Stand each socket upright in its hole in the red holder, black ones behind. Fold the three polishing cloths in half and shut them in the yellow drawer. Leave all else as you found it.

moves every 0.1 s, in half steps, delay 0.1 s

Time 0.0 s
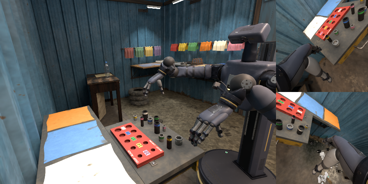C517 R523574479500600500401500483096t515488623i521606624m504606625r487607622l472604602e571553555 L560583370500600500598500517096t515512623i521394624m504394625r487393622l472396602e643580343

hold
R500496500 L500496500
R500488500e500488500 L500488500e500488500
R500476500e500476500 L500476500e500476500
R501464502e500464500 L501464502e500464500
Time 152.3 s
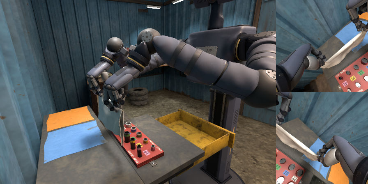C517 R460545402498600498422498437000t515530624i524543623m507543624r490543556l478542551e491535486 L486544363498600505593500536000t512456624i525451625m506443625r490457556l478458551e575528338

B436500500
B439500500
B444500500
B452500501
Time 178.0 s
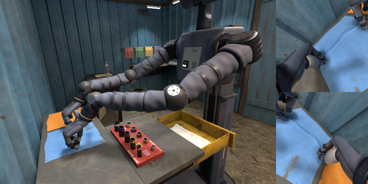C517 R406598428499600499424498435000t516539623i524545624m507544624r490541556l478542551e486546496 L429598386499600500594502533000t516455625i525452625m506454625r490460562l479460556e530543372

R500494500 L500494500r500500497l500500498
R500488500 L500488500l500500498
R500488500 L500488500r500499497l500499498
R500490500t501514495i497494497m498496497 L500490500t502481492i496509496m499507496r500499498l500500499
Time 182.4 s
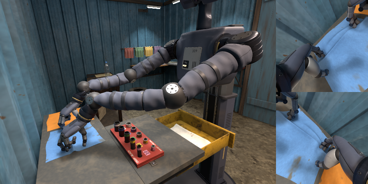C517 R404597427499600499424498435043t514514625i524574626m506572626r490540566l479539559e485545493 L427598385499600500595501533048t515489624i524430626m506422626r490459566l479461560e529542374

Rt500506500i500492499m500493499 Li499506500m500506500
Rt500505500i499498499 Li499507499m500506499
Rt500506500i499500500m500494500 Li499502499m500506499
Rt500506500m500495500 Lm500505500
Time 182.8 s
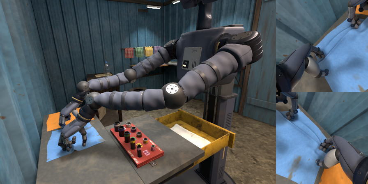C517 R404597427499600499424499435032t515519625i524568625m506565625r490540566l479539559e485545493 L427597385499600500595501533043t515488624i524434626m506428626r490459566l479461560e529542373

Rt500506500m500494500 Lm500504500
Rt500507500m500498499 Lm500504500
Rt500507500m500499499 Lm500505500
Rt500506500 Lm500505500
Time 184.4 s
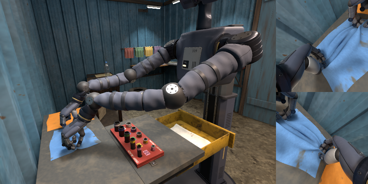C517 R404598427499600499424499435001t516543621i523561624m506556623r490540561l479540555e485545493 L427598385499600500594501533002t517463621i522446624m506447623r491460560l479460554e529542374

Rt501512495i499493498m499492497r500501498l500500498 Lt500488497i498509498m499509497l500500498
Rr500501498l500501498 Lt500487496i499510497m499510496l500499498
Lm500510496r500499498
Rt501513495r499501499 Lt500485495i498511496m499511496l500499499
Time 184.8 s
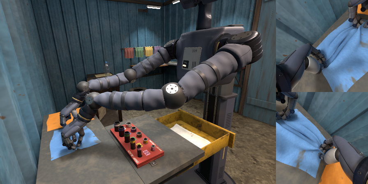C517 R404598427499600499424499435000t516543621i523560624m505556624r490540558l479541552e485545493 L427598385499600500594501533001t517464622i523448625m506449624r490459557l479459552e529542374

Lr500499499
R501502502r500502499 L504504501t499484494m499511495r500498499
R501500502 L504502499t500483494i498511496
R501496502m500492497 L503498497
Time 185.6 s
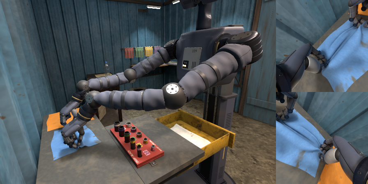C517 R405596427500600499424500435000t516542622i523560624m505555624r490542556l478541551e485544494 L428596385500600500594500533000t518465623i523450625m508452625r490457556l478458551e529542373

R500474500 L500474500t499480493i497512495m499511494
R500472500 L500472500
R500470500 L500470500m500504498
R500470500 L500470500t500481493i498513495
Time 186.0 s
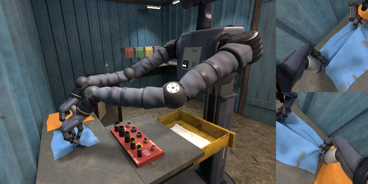C517 R404591427500600499424499435000t516542622i523560624m506555624r490543556l478541551e484543495 L428591385499600500594500533000t518463623i522450626m505462620r490457556l478458551e529540371

R500472500 L500472500
R500476500 L500476500
R500480500 L502482499
L500490500
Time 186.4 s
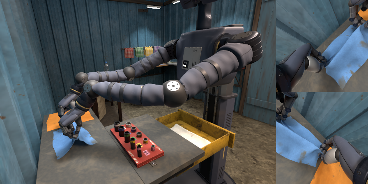C517 R404585427500600499424499435000t516542622i523560624m506555624r490543556l478541551e483541495 L428585385500600500594500533000t518462624i523450626m505462621r490457556l478458551e529539370

hold
hold
hold
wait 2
R499504498499500503500
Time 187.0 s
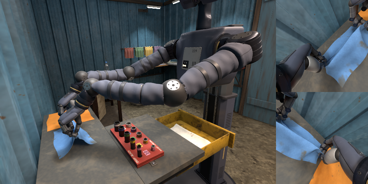C517 R404584427500600499424500435000t516542622i523560624m506555624r490543556l478541551e483541496 L427584385500600500594500533000t518462624i523450626m505462621r490457556l478458551e528538370

R497508497497500505500 L502502499
R496512495497500505500 L502504499
R494514494496500506500 L500504500
R494516494496500506500 L500504500
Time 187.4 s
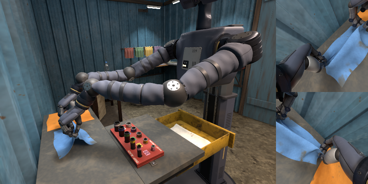C517 R404585427497600498424497435000t516542622i523560624m506555624r490543556l478541551e483542496 L428584385500600500594500533000t518462624i523450626m505462621r490457556l478458551e529538370

R494516496496500508500
R494516496496500508500 L500504500
R494516496496500508500
R494514494496500508500 L501504502
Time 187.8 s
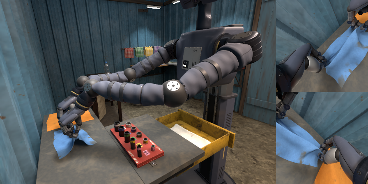C517 R402589425492600495424491436000t516542622i523560624m506555624r490543556l478541551e484544495 L428585385500600500594500533000t518462624i523450626m505462620r490457556l478458551e529539370

R494514494496500508500
R496516493496500506500 L500504500
R496516493496500506500
R494516494496500508500 L502504499
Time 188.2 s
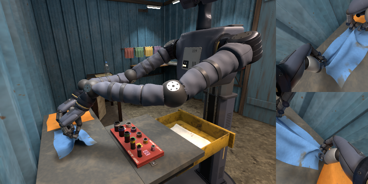C517 R401592424488599492425486436000t516542622i523560624m506555624r490543556l478541551e485546495 L427586385500600500594500533000t518462624i523450626m505462620r490457556l478458551e529539370

R494514496496500508500
R496514495496500506500 L500504500
R497510497497500505500
R497508499
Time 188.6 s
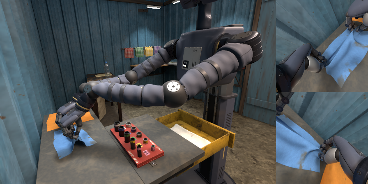C517 R399595423483598489426480436000t516542622i523560624m506555624r490543556l478541551e487548494 L428586385500600500594500533000t518462624i523450626m505462620r490457556l478458551e529539370

R498506501
hold
hold
hold
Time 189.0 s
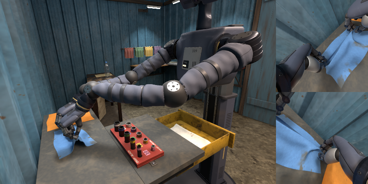C517 R399595422482598489426479436000t516543622i523560624m506555624r490543556l478541551e487548493 L428586385500600500594500533000t518462624i523450626m505462620r490457556l478458551e529539370

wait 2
Rt500507498i500496499m500496498r500499501l500500501
Rt499495501i500502500m500505500r501496504l500499503
Rt499486502i501506501m500510501r500498508l500499505
Rt498484502i501506501m500510501r500499507l500499504
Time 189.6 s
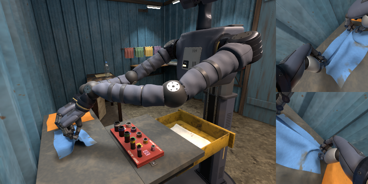C517 R399596422482598489426479436003t516541622i523561624m506558624r490541559l478541553e487548494 L428586385500600500594500533000t518462624i523450626m505462620r490457556l478458551e529539370

Rt499484502r500500505
Rt499493501r500500502l500500502
Rt500499500r500500502
Rt500502500
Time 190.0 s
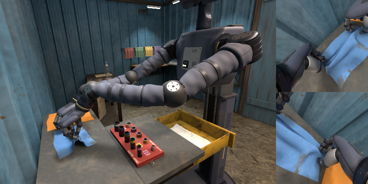C517 R399596422482598489426479436026t515525624i524566626m506567626r490540565l478540557e487548494 L427586385500600500594500533000t518462624i523450626m505462620r490457556l478458551e529539370

Rl501500501
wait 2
R502492499l500499501
R503484501
R503478503
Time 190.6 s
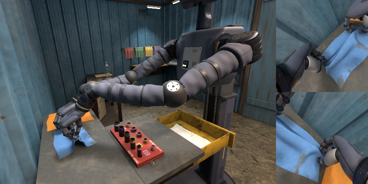C517 R399595422482598489426479436024t515527624i524566626m506567626r490540566l479540559e487548494 L427586385500600500594500533000t518462624i523450626m505462620r490457556l478458551e529539370

R506474504
R506478504501500497500
R506486504504500492500
R504492505506500492500
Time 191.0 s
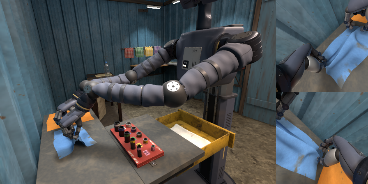C517 R400590423483598490425480436024t515527624i524566626m506567626r490540566l478539559e486548496 L428586385500600500594500533000t518462624i523450626m505462620r490457556l478458551e529539370

R506494504506500492500
R506494504505500490500
R506494504505500490500
R504496507506500492500
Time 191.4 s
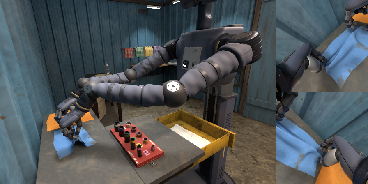C517 R401589424490599494424488436024t515527624i524566626m506567626r490540566l478539559e485545495 L427586385500600500594500533000t518462624i523450626m505462620r490457556l478458551e529539370

R506498506506500492500
R506496506505500490500
R506496506505500490500
R504496505504500492500
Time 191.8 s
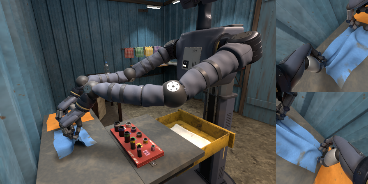C517 R403588426496600498424496435024t515527624i524566626m506567626r490540566l478539559e484543494 L427586385500600500594500533000t518462624i523450626m505462620r490457556l478458551e529539370

R503498503503500495500
R503498501
hold
hold
R503502501
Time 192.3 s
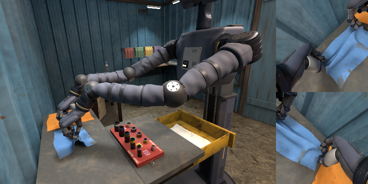C517 R404588427500600499424499435024t515527624i524566626m506567626r490540566l478539559e483542493 L427586385500600500594500533000t518462624i523450626m505462620r490457556l478458551e529539370

R505506503499500503500
R508512504496500506500
R508516506494500508500e510520530
R511516507494500508500e509518533
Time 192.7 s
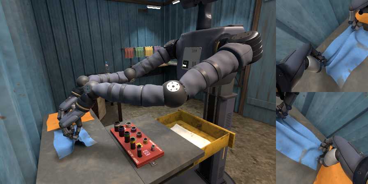C517 R405590427497600497424496435024t515527624i524566626m506567626r490540566l478539559e484544495 L427586385500600500594500533000t518462624i523450626m505462620r490457556l478458551e529539370

R512516504492500509500e510520530
R510516505492500507500e513522525
R510516505494500506500e511520520
R506512504e510514511
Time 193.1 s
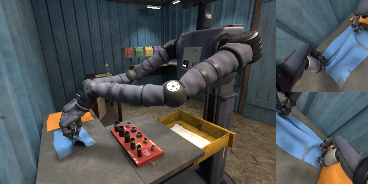C517 R406593428491599492424488436024t515527624i524566626m506567626r490540566l478539559e487548502 L427586385500600500594500533000t518462624i523450626m505462620r490457556l478458551e529539370

R504512501499500503500
R502510499
R502512499
R500512500
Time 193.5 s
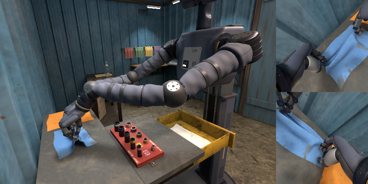C517 R407596428489599491424486436024t515527624i524566626m506567626r490540566l478539559e488551503 L427586385500600500594500533000t518462624i523450626m505462620r490457556l478458551e529539370

R500510500
hold
hold
hold
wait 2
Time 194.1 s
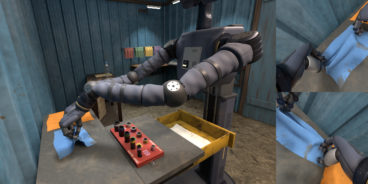C517 R407597428489599491424486436024t515527624i524566626m506567626r490540566l478539559e488551503 L428586385499600500594500533000t518462624i523450626m505462620r490457556l478458551e529539370

R503506501 L500502500
R506506504 L503502501
R511506507t501500500 L504502501
R518504509 L505502503
R523504511t501496501 L506504504
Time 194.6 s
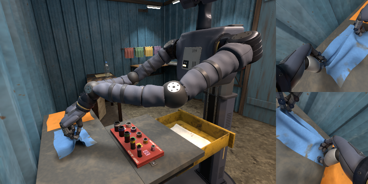C517 R409597429489599491424486436021t514531624i524566626m506567626r490540566l478539559e489552504 L428587386500600500594500533000t518462624i523450626m505462620r490457556l478458551e529540370

R523504513 L508504504
R523504513t501495501 L508504504
R525504513t501494501 L508504504
R525504513 L508506506
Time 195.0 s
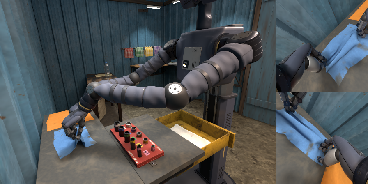C517 R413597431489599491424486436021t515530624i524566626m506567626r490540566l478539559e491554509 L430588387499600500594500533000t518462624i523450626m505462620r490457556l478458551e530541369

R526504514t501493502 L506504506
R526504514 L506504504
R525504513 L508504504
R525506513t501493501 L508504504
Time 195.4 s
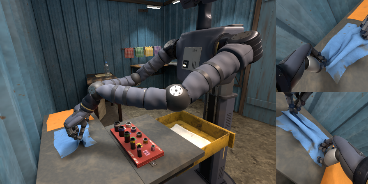C517 R418597434489599491424486436022t515529625i524566626m506567626r490540566l478539559e493556514 L431589388500600500594500533000t518462624i523450626m505462620r490457556l478458551e531542369

R526506514 L508504506
R526506514 L508504506
R526506514 L506504504
R526506514t500492501 L506504504
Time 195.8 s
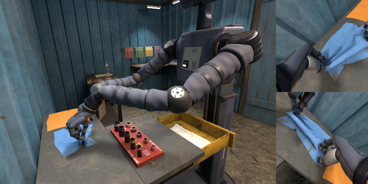C517 R423597436489599491425486436023t516528624i524566626m506567626r490540566l478539559e495557519 L433590389500600500594500533000t518462624i523450626m505462620r490457556l478458551e532544368

R526506514 L508504504e504500492
R526506514 L508504504e504500492
R525506513 L506504504
R523506513t500493501 L506504506
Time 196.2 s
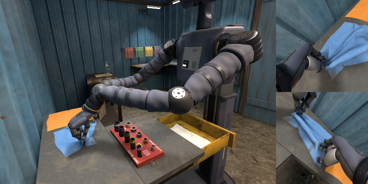C517 R428597438489599491424486436024t515527624i524566626m506567626r490540566l478539559e498558523 L434591389499600500594501533000t518462624i523450626m505462620r490457556l478458551e533544367

R521506512 L506504504
R516506509 L505502503
R513506506 L503502501
Rt500493501
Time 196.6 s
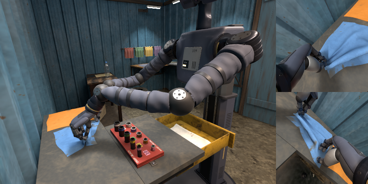C517 R431597440489599491424486436024t515527624i524566626m506567626r490540566l478539559e500558526 L435591390499600500594500533000t518462624i523450626m505462620r490457556l478458551e533545367

hold
hold
R501498502
R501490502
R498478501
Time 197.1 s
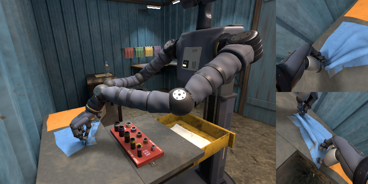C517 R432596440489599491424486436028t515523625i524566626m506567626r490540566l478539559e500558527 L435591390500600500594500533000t518462624i523450626m505462620r490457556l478458551e533545367

R493470498t500498499i500504500m500504500
R480476490503500497500i500507500m500507500
R466484482504498494500
R456494475506498492500
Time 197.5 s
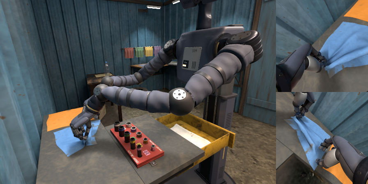C517 R429592439491599493424488436036t515520624i524571626m506572626r490540566l478539559e498557525 L435591390500600500594500533000t518462624i523450626m505462620r490457556l478458551e533545367

R449498475506500492500
R449500473506500494500
R451500474506500494500
R459504478506500494500
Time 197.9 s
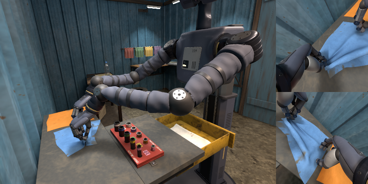C517 R419591434497600497424495435038t515520624i524573626m506574626r490540566l478539559e491552514 L435591390500600500594500533000t518462624i523450626m505462620r490457556l478458551e533545367

R467510484504500494500
R482520489
R492526496
R498524501
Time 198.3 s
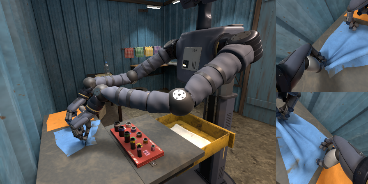C517 R413594431500600500424500435038t515520624i524573626m506574626r490540566l478539559e487549504 L435591390500600500594500533000t518462624i523450626m505462620r490457556l478458551e533545367

R500518500
R502512499
R502510499
R501510502
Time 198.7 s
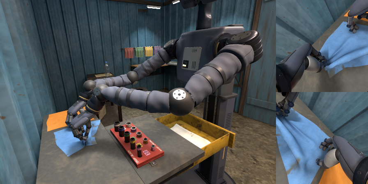C517 R413598431500600499424500435038t515520624i524573626m506574625r490540566l478539559e488550503 L435591390500600500594500533000t518462624i523450626m505462620r490457556l478458551e533545367

R501514502
Rm501500500
hold
hold
Rt500505500i500495500m500495500
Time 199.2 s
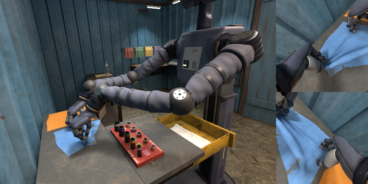C517 R413598431500600499424499435038t515520624i524573625m507573625r490540566l478539559e488550502 L435591390499600500594501533000t518462624i523450626m505462620r490457556l478458551e533545367

hold
Ri500494500
Rt500501500i500494500m500495500
Ri500493500m500495500
Ri499497499m500495500
